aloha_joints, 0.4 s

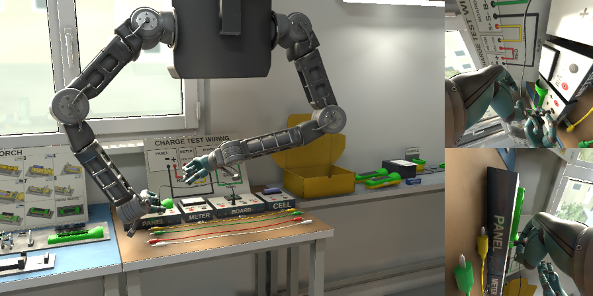R joints 19 50 -106 83 -58 67 -36, -57 -203 63, -39 84 -38, -92 -33 21, 0, tips 16 37 106, 19 57 106, 7 45 63, -10 43 56. L joints 13 25 -105 105 -110 33 36, -72 -124 143, -4 -85 -53, 100 -5 1, 13, tips 18 -27 106, 17 -67 108, 6 -44 74, -10 -40 66. Torso joints 533. Base. Camera 1320 -423 543, -93 30 -19, 31 95 -2
[0.233, 0.437, -1.824, 1.828, -1.922, 0.579, 0.634, 0.14, 0.018, -0.027, 0.106, 0.017, -0.067, 0.108, 0.006, -0.044, 0.074, -0.010, -0.040, 0.066, 0.332, 0.880, -1.850, 1.448, -1.018, 1.174, -0.636, 0.00, 0.016, 0.037, 0.106, 0.019, 0.057, 0.106, 0.007, 0.045, 0.063, -0.010, 0.043, 0.056, 0.533, 0.000, 0.000, 0.000]

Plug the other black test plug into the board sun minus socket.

[0.233, 0.438, -1.824, 1.829, -1.922, 0.579, 0.634, 0.14, 0.018, -0.027, 0.106, 0.017, -0.066, 0.107, 0.006, -0.043, 0.074, -0.010, -0.040, 0.065, 0.337, 0.871, -1.859, 1.452, -1.034, 1.150, -0.577, 0.00, 0.021, 0.056, 0.094, 0.023, 0.040, 0.096, 0.007, 0.045, 0.062, -0.010, 0.044, 0.055, 0.533, 0.000, 0.000, 0.000]
